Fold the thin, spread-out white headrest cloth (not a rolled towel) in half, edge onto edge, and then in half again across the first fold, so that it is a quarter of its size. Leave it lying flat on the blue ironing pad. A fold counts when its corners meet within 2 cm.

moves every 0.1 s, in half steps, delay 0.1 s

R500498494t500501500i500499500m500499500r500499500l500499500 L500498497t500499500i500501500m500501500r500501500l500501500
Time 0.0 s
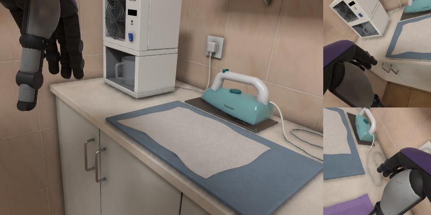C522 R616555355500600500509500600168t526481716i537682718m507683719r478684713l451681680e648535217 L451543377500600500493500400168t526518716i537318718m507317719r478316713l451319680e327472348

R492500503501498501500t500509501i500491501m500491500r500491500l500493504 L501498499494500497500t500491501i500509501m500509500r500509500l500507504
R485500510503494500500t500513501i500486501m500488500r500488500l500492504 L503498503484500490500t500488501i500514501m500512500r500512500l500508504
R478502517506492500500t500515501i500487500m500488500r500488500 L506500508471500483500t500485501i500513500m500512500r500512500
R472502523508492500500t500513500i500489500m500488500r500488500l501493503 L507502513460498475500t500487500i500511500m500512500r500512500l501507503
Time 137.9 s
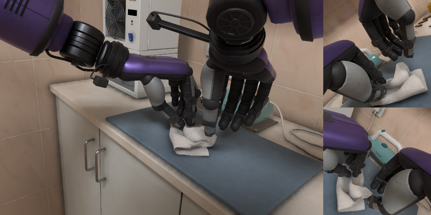C522 R539569399495599513545490589023t526558717i537606719m507607719r478608713l452612691e622468283 L523579424542589515416545470000t527432718i538408721m507407720r478412713l452408692e367478350

R539476485500468500500
R539482485500470500500
R541484487501470499500
R541488487501468499500
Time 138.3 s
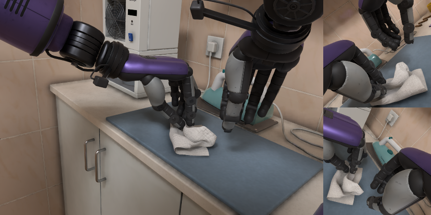C522 R547564397493599510521492597024t526557718i537607719m507607719r478608713l452612691e632470267 L523579424542589515416545470000t527432718i538408721m507407720r478412713l452408692e367478350

R541490487500468500500
R544492489500470500500
R545494491501470499500
R545496488503470497500
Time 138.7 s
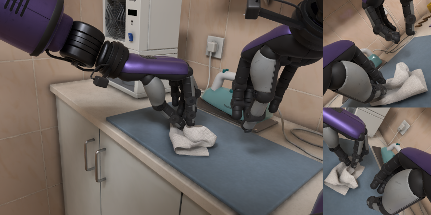C522 R556563394492599508495492600024t526557718i537607719m507607719r478608713l452612691e639477255 L523579424542589515416545470000t527432718i538408721m507407720r478412713l452408692e367478350

R545496488503472494500e510526493
R544496489504472493500
R541496492504470493500
R544498492504470493500
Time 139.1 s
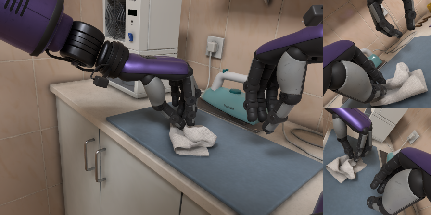C522 R566562393494600508470490595024t526557718i537607719m507607719r478608713l452612691e643484247 L523579424542589516416545470000t527432718i538408721m507407720r478412713l452408692e367478350

R544498492504472490500
R539498491504474490500
R534498491503478491500
R527498493501482493500
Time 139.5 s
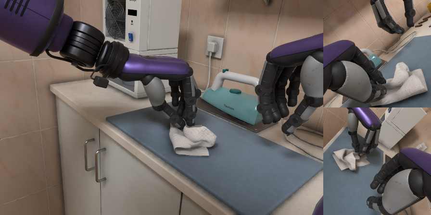C522 R575562392499599511448490585024t526557718i537607719m507607719r478608713l452612691e645488243 L523579424542589515416545470000t527432718i538408721m507407720r478412713l452408692e367478350

R520498494501488496500
R511498497500494497500
hold
hold
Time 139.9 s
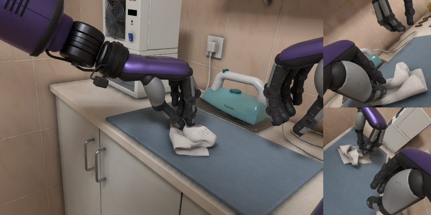C522 R580562391501599513439490579024t526557718i537607719m507607719r478608713l452612691e646490242 L523579424542589516416545470000t527432718i538408721m507407720r478412713l452408692e367478350

hold
hold
L499500499e518520501
L499500504500498500500e527514498
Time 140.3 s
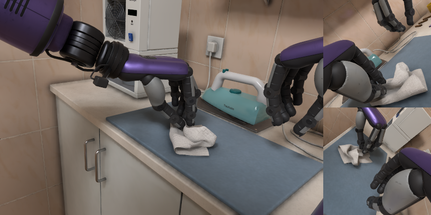C522 R580562391501599513439491579024t526557718i537607719m507607719r478608713l452612691e646490242 L523579424542589515416545470000t527432718i538408721m507407720r478412713l452408692e367478350

L499502507499498501500e538508495
L500498508497498503500e540506494
L499498504499498504500
L497498503
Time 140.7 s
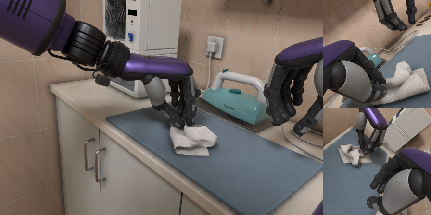C522 R580562391501599513439491579024t526557718i537607719m507607719r478608713l452612691e646490242 L523580426541590514416544469000t527432718i538408721m507407720r478412713l452408692e370477349

hold
L499500499
hold
hold
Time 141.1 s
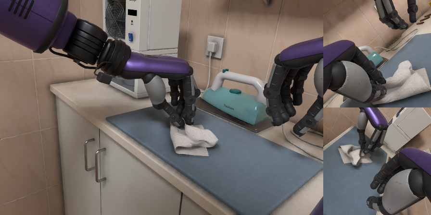C522 R580562391501599513439491579024t526557718i537607719m507607719r478608713l452612691e646490242 L523580427540590515415543468000t527432718i538408721m507407720r478412713l452408692e371476348

hold
L499500499
L499500499
L499500499
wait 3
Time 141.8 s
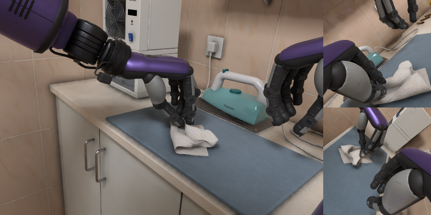C522 R580562391501599513439491579024t526557718i537607719m507607719r478608713l452612691e646490242 L523580427540590515415543468000t527432718i538408721m507407720r478412713l452408692e371476349

L497498497t501475491i498515494m500506496r500499500l500498500
Lt500489495i499501499m500498498r500492500l500491500
Lt499504498i499497497m500490499r500484500l500485500
Lt499511500i499487500m500488500r500484500l500490499
Lt500512501i499483501m500489501l500490500
Lt500508501i500489500m500495501l500494500
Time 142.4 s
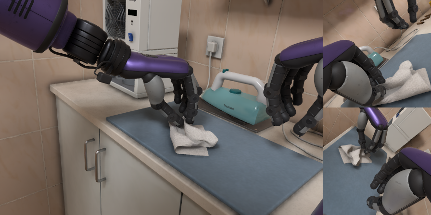C522 R580562391501599513439491579024t526557718i537607719m507607719r478608713l452612691e646490242 L523580427540590515415543468009t526436717i537403719m507398719r478397713l452395691e371476349

Lt500502500i500499499m500499500
hold
L497498497e517522503
Le517526505
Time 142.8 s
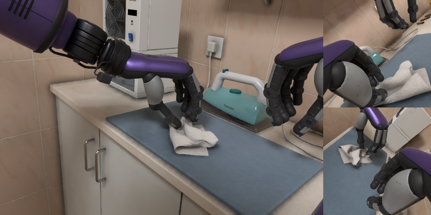C522 R580562391501599513439491579024t526557718i537607719m507607719r478608713l452612691e646490242 L523580427540590515415543468023t526443717i537393720m507393719r478393713l452390691e371476349

L497498497
hold
L497496497
hold
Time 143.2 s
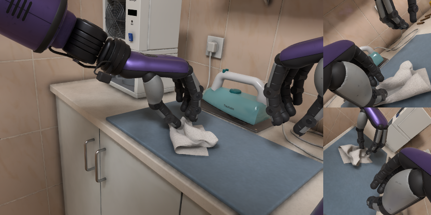C522 R580562391501599513439491579024t526557718i537607719m507607719r478608713l452612691e646490242 L522579427540590515415543468023t526443717i537394720m507393719r478393713l452390691e370476349

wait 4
L499500496
L499498496
hold
hold
hold
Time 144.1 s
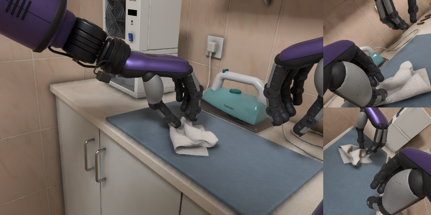C522 R580562391501599513439491579024t526557718i537607719m507607719r478608713l452612691e646490242 L522579427540590515415543468023t526443717i537394720m507393719r478393713l452390691e370476349

L499492496500496500500
L497484497500490500500
L496472499501484499500
L494466500500478497500
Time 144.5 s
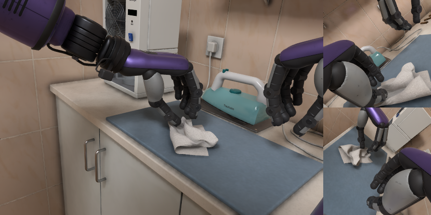C522 R580562391501599513439491579024t526557718i537607719m507607719r478608713l452612691e646490242 L522576427539590517417543464023t526443717i537394720m507393719r478393713l452390691e369475349

L493470499500476497500
L492476500501476499500e496514504
L489478503500478503500e507508501
L486478509497480506500e525490494
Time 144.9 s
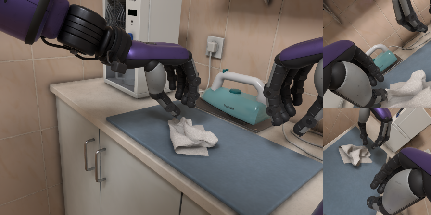C522 R580562391501599512439491579024t526557718i537607719m507607719r478608713l452612691e646490243 L520570428537589526427545449023t526443717i537394720m507393719r478393713l452389691e362474349

L487482513493486507500e549462481
L487490513490492510500e572442469
L486486514492494511500e583434461
L483486512493496513500e576448462
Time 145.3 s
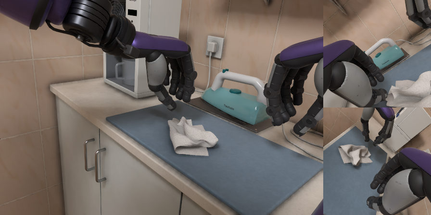C522 R580562391502599513439491579024t526557718i537607719m507607719r478608713l452612691e646489243 L517567432529593523430537439023t526443717i537394720m507393719r478393713l452389691e367467346

L487484507496496510500e560474475
L493486510497496509500e545498488
L496486510499496507500e527524507
L494490509499496507500e503546520
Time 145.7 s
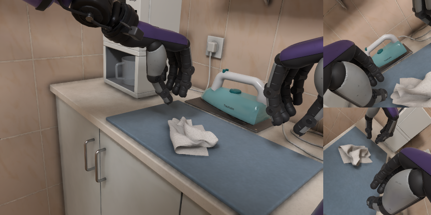C522 R580562391501599513439491579024t526557718i537607719m507607719r478608713l452612691e646490243 L515564435523595519429530436023t526443717i537394720m507393719r478393713l452389691e377456339

L492492511496496507500e492566531
L489494511494498506500e486574537
Le489562531
L497498497
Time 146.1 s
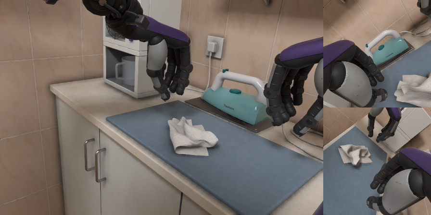C522 R580562391501599513439491579024t526557718i537607719m507607719r478608713l452612691e646490242 L513563438517597516429523434023t526443717i537394720m507393719r478393713l452389691e376460342

L500496494501500499500
hold
hold
R482498499500502500500t500494500i500506500m500506500r500506500l500506500
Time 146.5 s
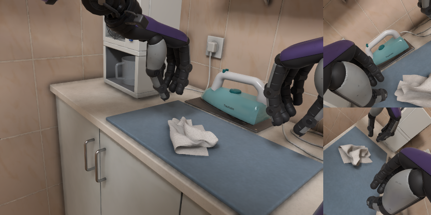C522 R580562391501599513439491579024t526557718i537607719m507607719r478608713l452612691e646490242 L512563438518597516429524434023t526443717i537394720m507393719r478393713l452389691e375461342

R465498502499504499500t500493500i500507500m500507500r500507500l500507500
R448498508499506499500
R438500512499508499500e476466565
R435502512497508500500
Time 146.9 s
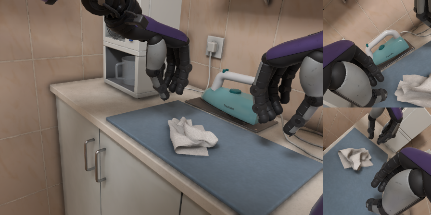C522 R572562393502599511443492581037t526550718i537613719m507614719r478615713l452619691e644486246 L512563438518597516429524434023t526443717i537394720m507393719r478393713l452389691e375461342

R437506514497506500500
R437504517499504501500
R437506517499504501500
R438510518499506501500
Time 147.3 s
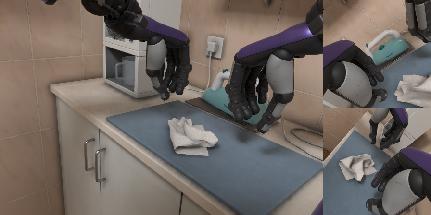C522 R558564396503600507447495584038t526550718i537614719m507614719r478615713l452619691e639479257 L512563438518597516429524434023t526443717i537394720m507393719r478393713l452389691e375461342

R439512519499504501500e460478576
R441518521499504501500e460486576
R447526521
R459540516501502501500
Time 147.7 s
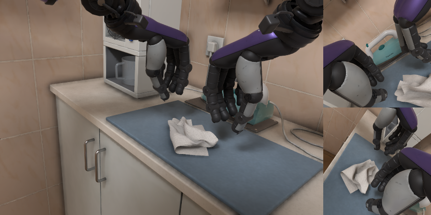C522 R546568401503600503450498587038t526550718i537614719m507614719r478615713l452619691e632472269 L512563438518597516429524434023t526443717i537394720m507393719r478393713l452389691e375461342

R473550510
R486552503503500503500 L501498496
R496544499
R499534496
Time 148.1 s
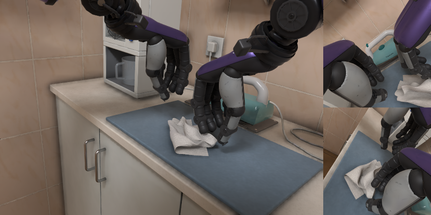C522 R540578404503600503450499587038t526550718i537614719m507614719r478615713l452619691e628471277 L512563438518597516429524434023t526443717i537394720m507393719r478393713l452389691e375461342

R500520497
R500508497
hold
hold
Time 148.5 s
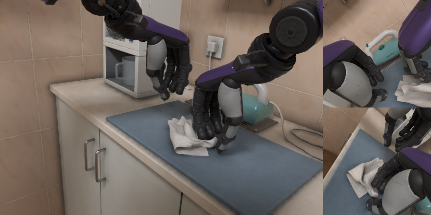C522 R540583404502600504450498587038t526550718i537614719m507614719r478615713l452619691e628473278 L512563438518597516429524434023t526443717i537394720m507393719r478393713l452389691e375461342

Ri500501501
Rt500506500i500498501m500496500r500496500l500495500
R499500499i500496500m500495500r500495500
Ri500494500m500495500r500495500l500494500e481496529
R499498501t500504500i500494500m500495500r500495500l500494500e476488530
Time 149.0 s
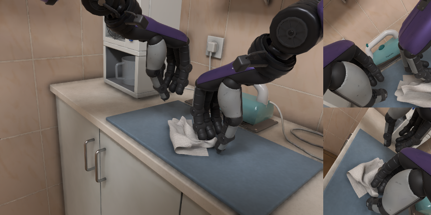C522 R540583404502600504450497587031t526554718i537612720m507611719r478612713l452615692e628473278 L512563438518597516429524434023t526443717i537394720m507393719r478393713l452389691e375461342

Rt500504500i500494500m500495500r500495500l500494500e476486530
R499496501t500504500i500494500m500495500r500495500l500494500
R499500499t500504500i500494500m500495500r500495500l500494500
R499502499t500504500i500494500m500495500r500495500l500494500
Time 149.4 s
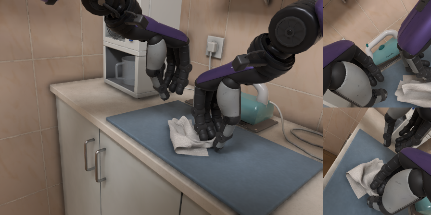C522 R540582405502600504450497587019t526559718i537604720m507605719r478606713l452607692e626470278 L512563438518597516429524434023t526443717i537394720m507393719r478393713l452389691e375461342

R497500500t500505500i500493499m500495500r500495500l500494500
Rt500505500i500492499m500495500r500495500l500494500
R496498499t500507499i500497499m500495500r500495500l500494500
R497500500t501502499m500495500r500495500l500494499
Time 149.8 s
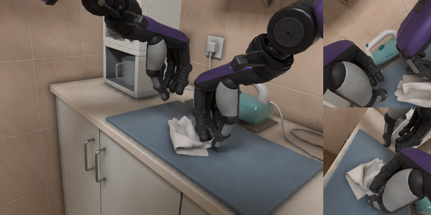C522 R540583405502600504450498587011t525561719i537600720m507598719r478599713l452600692e626470279 L512563438518597516429524434023t526443717i537394720m507393719r478393713l452389691e375461342

R497500500m500495500r500495500l500494499
R499498499m500495500r500495500
Rm500495500r500495500l500498500
Rt501505499i500498499m500499499r500497500l500501500
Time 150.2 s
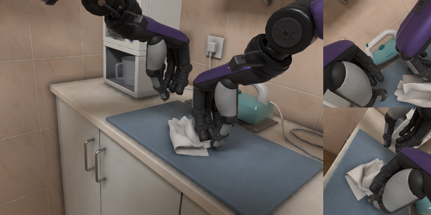C522 R539583406502600504450498587006t526563718i537598719m507592719r478593713l452592691e625470280 L512563438518597516429524434023t526443717i537394720m507393719r478393713l452389691e375461342

Rt501515496i500493498m500498498
Rt502523493i499489496m500496497
Rt502522492i499489496
Rm500494498r500499500
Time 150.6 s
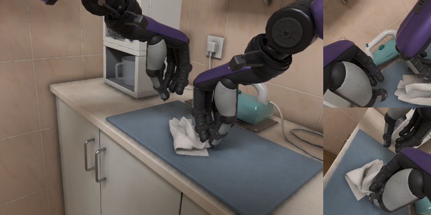C522 R539583406502600504450497587000t527569716i537595718m507590718r478590713l452593691e625470280 L512563438518597516429524434023t526443717i537394720m507393719r478393713l452389691e375461342

Ri499489496l500499500
hold
hold
hold
R503496494501504501500
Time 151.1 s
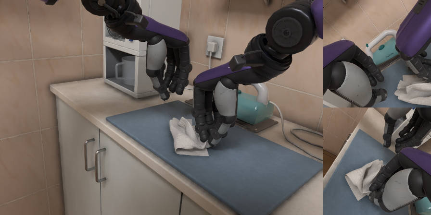C522 R539583406502600504450497587000t527571716i536595718m507589719r478589713l452592691e625470280 L512563438518597516429524434023t526443717i537394720m507393719r478393713l452389691e375461342

R505492489506508503500
R507488484509512506500
R507488482511514505500
R507494482511514505500
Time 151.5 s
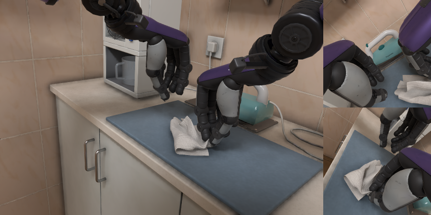C522 R540581404499600509457491590000t527571716i536595718m507589719r478589713l452592691e628470276 L512563438518597516429524434023t526443717i537394720m507393719r478393713l452389691e375462342

R505500480511514505500
R505504480511514505500
R505504480510512504500
R505502480510512504500
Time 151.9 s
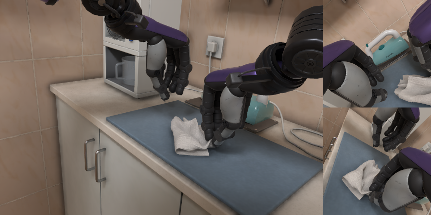C522 R542581402497598520468480593000t527571716i536595718m507589719r478589713l452592691e634476268 L512563438518597516429524434023t526443717i537394720m507393719r478393713l452389691e375461342

R504502482510512504500e506526503
R504504482510510504500e499514507
R504504484509510503500e496510513
R503502489507508501500e493504518
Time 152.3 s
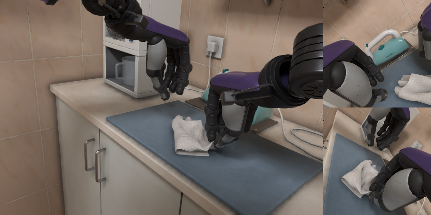C522 R543581399496596529478471593000t527571716i536595718m507589719r478589713l452592691e638484262 L512563438518597516429524434023t526443717i537394720m507393719r478393713l452389691e375462342

R501500493504506499500e490494524
R498500493500502500500
hold
hold
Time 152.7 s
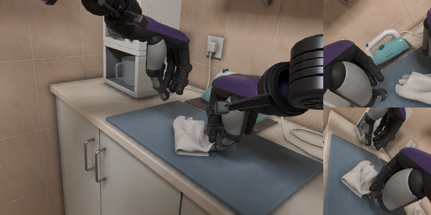C522 R543581398497594533482467593000t527571716i536595718m507589719r478589713l452592691e639486261 L512563438518597516429524434023t526443717i537394720m507393719r478393713l452389691e375462342

hold
R500498497506498500500e493502518
R501500496511498500500e499512513
R503502491514500503500e502518507
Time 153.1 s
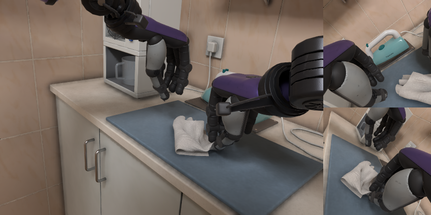C522 R543581398496594535481465592000t527571716i536595718m507589719r478589713l452592691e640486261 L512563438518597516429524434023t526443717i537394720m507393719r478393713l452389691e375462342

R501502490518500504500e503520503
R501504490516498504500e500518506
R503500494510498501500e497508511
R501498496504500501500
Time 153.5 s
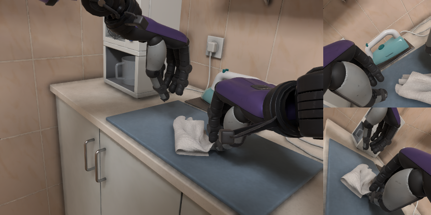C522 R543581398494589546481454587000t527571716i536595718m507589719r478589713l452592691e642491257 L513563438518597516429524434023t526443717i537394720m507393719r478393713l452389691e375462342

hold
hold
hold
hold
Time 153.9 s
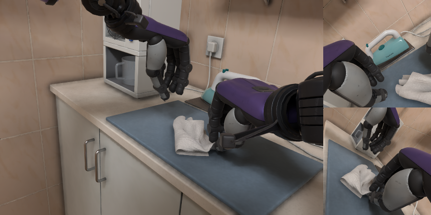C522 R543581398494588547482453586000t527571716i536595718m507589719r478589713l452592691e642492256 L513563438518597516429524434023t526443717i537394720m507393719r478393713l452389691e375462342

hold
Rt501511496i500494498m501500498r500504500l500504501
Rt500498500i500503500m500509500r500511500l499511501
Rt499489502i500509501m500514501r500510499l501511500
Rt499487502i500510501m500514501r500511500l499512500
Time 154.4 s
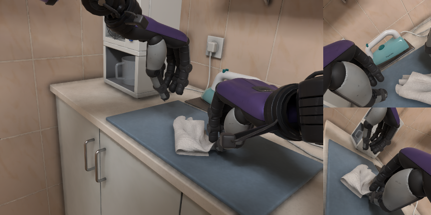C522 R543581397494588547482453586000t527570716i536597718m507595718r478596713l451600692e642491256 L512563438518597516429524434023t526443717i537394720m507393719r478393713l452389691e375462342

Rt499489502r500508500l500508500
Rt500496500i500502500m500503500l500505500
hold
hold
hold
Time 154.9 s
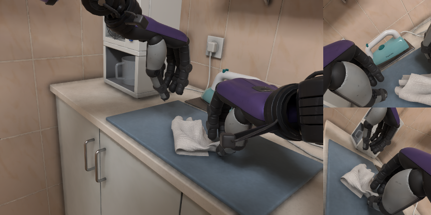C522 R543581397494588546482453586021t527559717i536605719m507606719r478606713l452609691e642491256 L512563438518597516429524434023t526443717i537394720m507393719r478393713l452389691e375462342

hold
R501496493491500497500
R501496487482500496500
R500492486473502496500
R500494483467502493500
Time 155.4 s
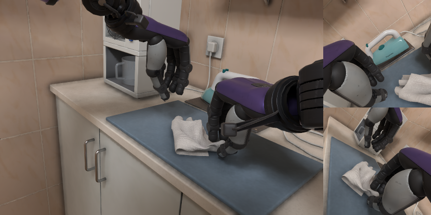C522 R544581395495592538481461590021t527559717i536605719m507606719r478606713l452610691e641487257 L512563438518597516429524434023t526443717i537394720m507393719r478393713l452389691e375462342

R501494484466502492500
R500494489466502492500
R498494490466502492500
R500494492467502491500
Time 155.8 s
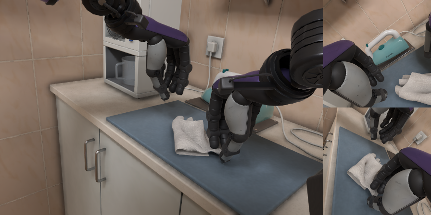C522 R544582391498599514481486597021t527558717i536605719m507606719r478606713l452610691e632466264 L513563438518597516429524434023t526443717i537394720m507393719r478393713l452389691e375462342

R505492489469500489500e419422569
R512488484472498489500e450468555
R524474478483492492500e490500519
R535458473497484497500e522518480
